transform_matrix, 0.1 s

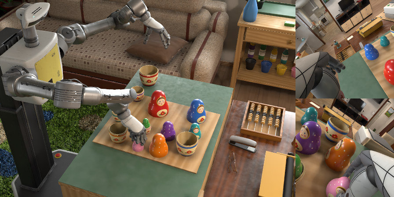R 634 -137 53, 0 0 -100, 94 -34 0, 21, tips 14 24 134, 16 76 136, 6 46 79, -11 44 71. L 582 342 315, 0 0 -100, -100 0 0, 104, tips 9 10 133, 25 -112 135, 6 -113 135, -11 -113 131. Base. Camera 1060 -1347 1297, -23 76 -61, 96 29 -1
right matrix: 0.341 0.940 0.000 0.634 0.940 -0.341 -0.001 -0.137 -0.001 0.000 -1.000 0.053; gripper: 0.021; thumb: 0.014 0.024 0.134; index: 0.016 0.076 0.136; middle: 0.006 0.046 0.079; ring: -0.011 0.044 0.071
left matrix: 0.001 -1.000 -0.003 0.582 -1.000 -0.001 -0.002 0.342 0.002 0.003 -1.000 0.315; gripper: 0.104; thumb: 0.009 0.010 0.133; index: 0.025 -0.112 0.135; middle: 0.006 -0.113 0.135; ring: -0.011 -0.113 0.131
base: 0.000 0.000 0.000

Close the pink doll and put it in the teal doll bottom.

right matrix: 0.341 0.940 0.000 0.634 0.940 -0.341 0.000 -0.134 0.000 0.000 -1.000 0.073; gripper: 0.005; thumb: 0.015 0.038 0.131; index: 0.018 0.062 0.132; middle: 0.007 0.047 0.077; ring: -0.011 0.044 0.069
left matrix: 0.001 -1.000 -0.004 0.582 -1.000 -0.001 -0.002 0.342 0.002 0.004 -1.000 0.315
